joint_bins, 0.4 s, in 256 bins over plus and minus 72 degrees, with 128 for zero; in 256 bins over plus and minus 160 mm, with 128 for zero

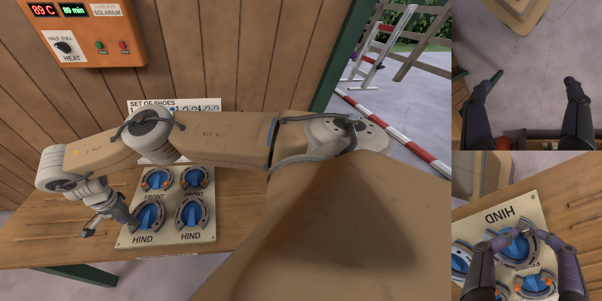R joints 86 -12 -112 42 -72 12 131, 455 -68 57, 0 0 -100, 97 26 0, 27, tips 0 -22 146, 0 22 147. L joints 101 49 -118 124 -70 -6 112, 307 315 96, 0 0 -100, -63 77 0, 126, tips 0 74 147, 0 -73 147. Torso joints 538. Base. Head -56 44. Camera 65 -66 611, 40 -60 -70, -83 -56 0

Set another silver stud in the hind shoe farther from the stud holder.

134 137 133 147 125 125 135 0 128 136 126 128 117 124 128 128 128 128 128 128 128 255 128 128 128 128 128 128 128 128 128 128 128 128
